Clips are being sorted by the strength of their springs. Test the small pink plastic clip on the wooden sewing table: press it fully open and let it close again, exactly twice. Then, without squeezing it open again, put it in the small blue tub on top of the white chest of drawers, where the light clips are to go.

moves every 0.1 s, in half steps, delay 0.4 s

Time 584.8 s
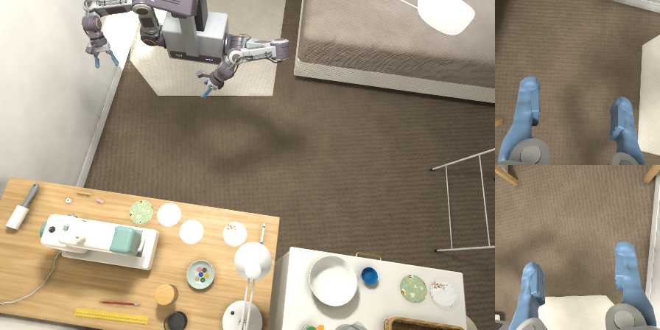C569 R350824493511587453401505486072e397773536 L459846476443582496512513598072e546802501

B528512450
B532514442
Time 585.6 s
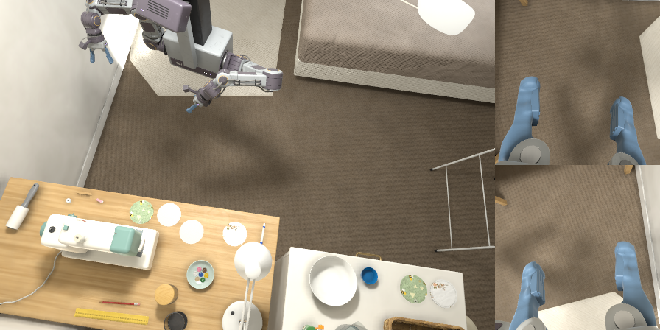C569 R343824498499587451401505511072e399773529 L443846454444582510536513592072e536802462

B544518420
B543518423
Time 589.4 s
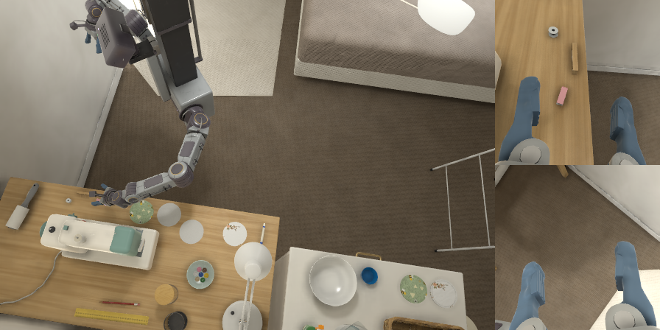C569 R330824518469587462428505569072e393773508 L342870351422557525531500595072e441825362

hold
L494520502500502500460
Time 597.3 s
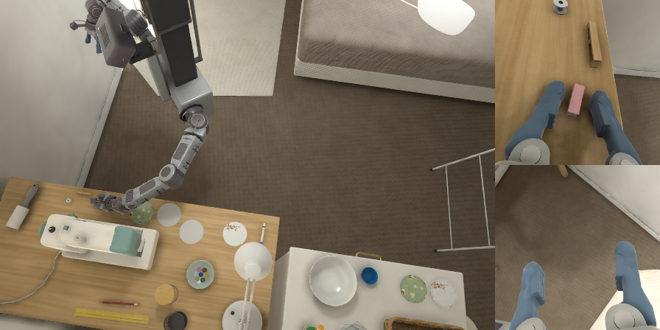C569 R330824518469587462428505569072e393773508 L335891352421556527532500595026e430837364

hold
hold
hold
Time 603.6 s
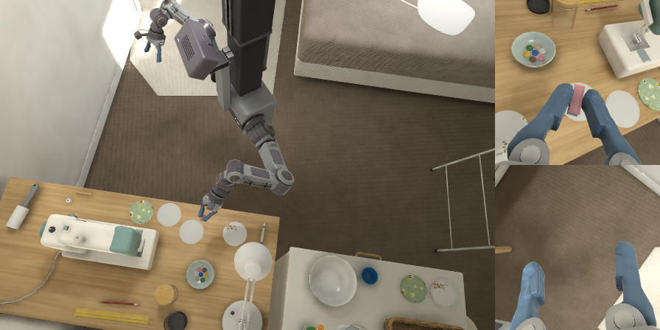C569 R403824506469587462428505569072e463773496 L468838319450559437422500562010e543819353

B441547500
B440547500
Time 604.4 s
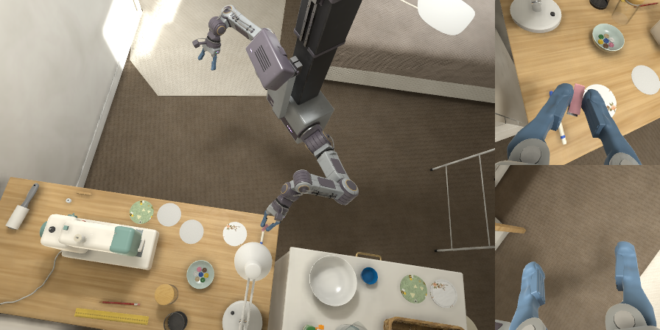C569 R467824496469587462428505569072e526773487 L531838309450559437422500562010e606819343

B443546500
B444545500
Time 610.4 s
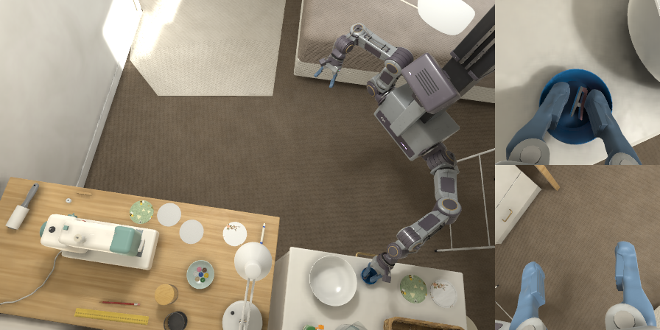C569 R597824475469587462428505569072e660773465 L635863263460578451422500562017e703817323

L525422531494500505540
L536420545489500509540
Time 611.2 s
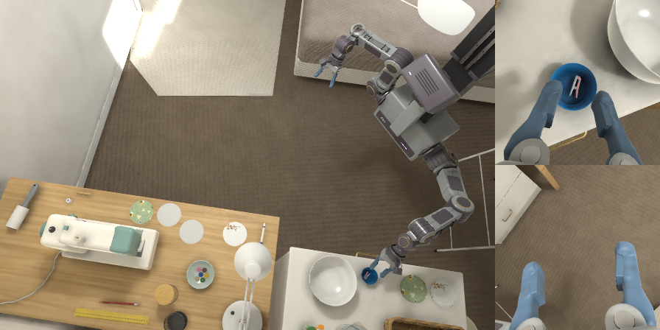C569 R597824475470587462428505569072e660773465 L640848269458574447422500562036e714810323

L505494506498500501500
hold
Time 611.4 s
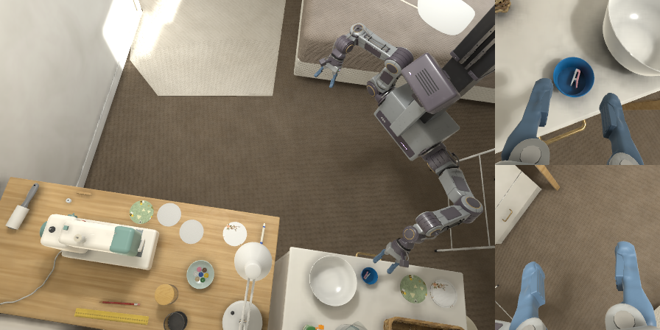C569 R597824475470587462428505569072e660773465 L643843274455570444422499562054e720810323

hold
hold
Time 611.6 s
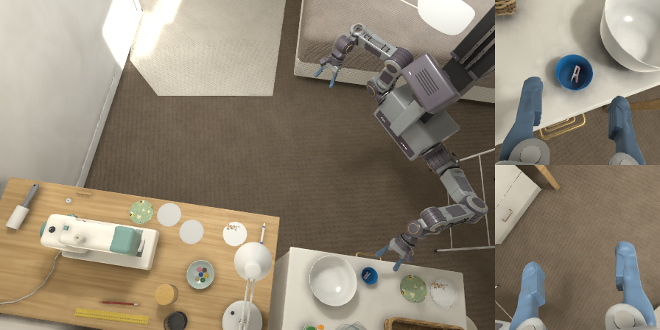C569 R597824475470587462428505569072e660773465 L646840277454568443422499562071e724810323

hold
hold
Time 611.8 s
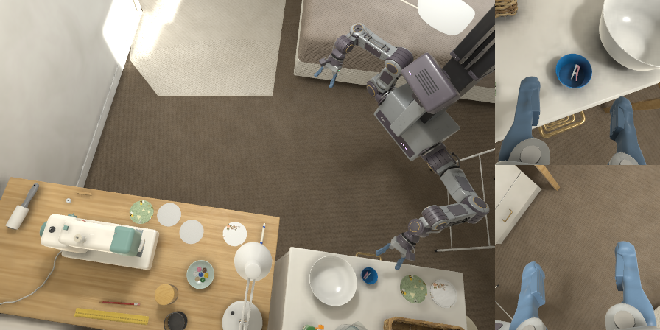C569 R597824475470587462428505569072e660773465 L646839277454567442422499562072e725810323

hold
hold
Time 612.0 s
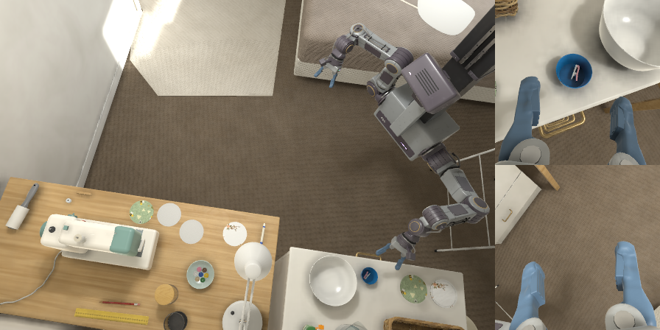C569 R597824475470587462428505569072e660773465 L646839277453567442422499562072e725810323

hold
hold
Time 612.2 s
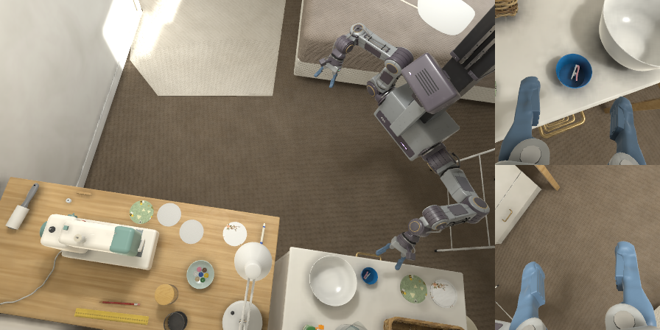C569 R597824475469587462428505569072e660773465 L646839277453567442422499562072e725810323

hold
hold
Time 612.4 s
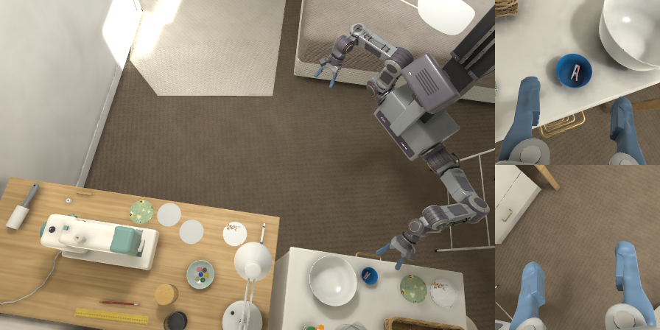C569 R597824475469587462428505569072e660773465 L646839277453567442422499562072e725810323

hold
hold
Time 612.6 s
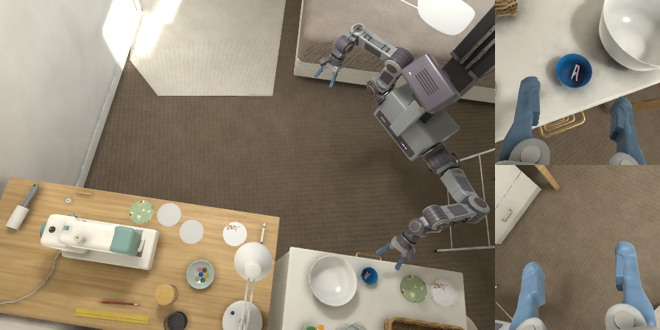C569 R597824475469587462428505569072e660773465 L646839277453567442422499562072e725810323

done
